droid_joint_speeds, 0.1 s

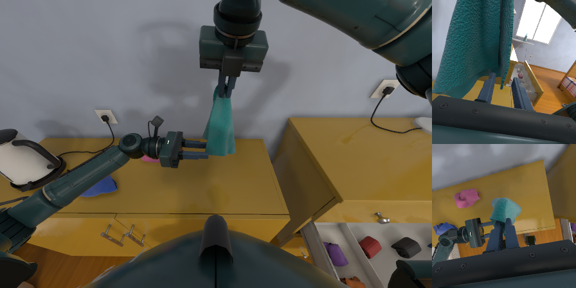R joints 111 20 -75 99 92 -101 80, 446 -22 656, 37 7 -93, 1 -100 -7, 7. L joints 37 46 -47 108 131 -46 -72, 420 33 484, 1 -100 -9, -100 -1 0, 32. Torso joints 428. Base. Head 0 43. Camera 112 0 798, 73 0 -68, 0 -100 0

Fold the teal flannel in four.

[0.00, 0.00, 0.00, 0.01, 0.00, 0.00, 0.01, 0.94, 0.01, -0.02, -0.01, 0.01, -0.03, 0.03, 0.03, 0.71, 0.001, 0.000, 0.000, 0.00, 0.00, 0.00]
